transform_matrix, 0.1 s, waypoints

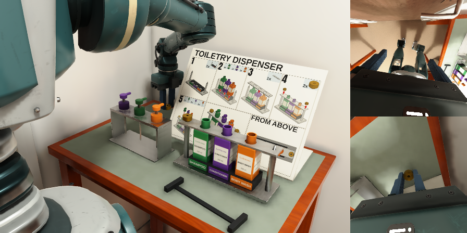R 422 -609 817, 2 0 -100, 4 -100 0, 25. L 279 74 1137, 0 0 -100, 0 -100 0, 110. Base. Camera -427 11 1257, 72 -55 -42, -61 -79 1
right matrix: 0.999 0.035 0.017 0.422 0.035 -0.999 0.002 -0.609 0.017 -0.002 -1.000 0.817; gripper: 0.025
left matrix: 1.000 0.001 0.001 0.279 0.001 -1.000 -0.001 0.074 0.001 0.001 -1.000 1.137; gripper: 0.110
base: 0.000 0.000 0.000

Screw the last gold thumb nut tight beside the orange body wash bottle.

right matrix: 0.821 0.571 0.016 0.410 0.571 -0.821 0.009 -0.575 0.018 0.001 -1.000 0.877; gripper: 0.020
